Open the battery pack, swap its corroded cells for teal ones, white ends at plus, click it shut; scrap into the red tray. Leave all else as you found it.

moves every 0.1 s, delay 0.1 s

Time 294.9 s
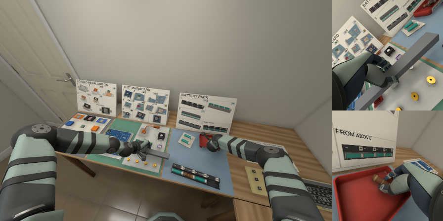C542 R591682364494589545594490532009t513524605i513554606m505538553r492536548e597597290 L476665338519598500466507406024t513483604i518446606m504446605r489447603e409571295

hold
Ri500502500m500500501r500499501
Rm500499504r500499504
R500496499m500498506r500499504
R500487499t500501500m500499506r500499505
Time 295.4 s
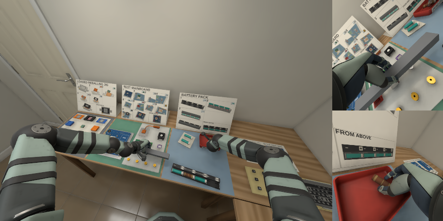C542 R591682364494589545594490532014t513521605i513557606m505538554r492536549e597597290 L476665338519598500466507406024t513483604i518446606m504446605r489447603e409571295

R497477499500499500500m500500504r500499504e508491498
R491469499501495500500m500501504
R483471498501491501500m500500502r500499502
R474482498502488502500m500500502
R468493499502485503500
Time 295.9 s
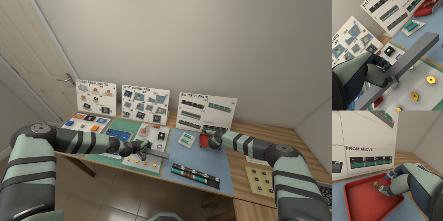C542 R587670364491589545592490539013t513522605i513557606m505537561r492534554e601590289 L476665338519598500466507406024t513483604i518446606m504446605r489447603e409571295

R466498499503483503500
R466499499503482503500
R466500499503483503500
R466500498502483503500
R466499499502483503500
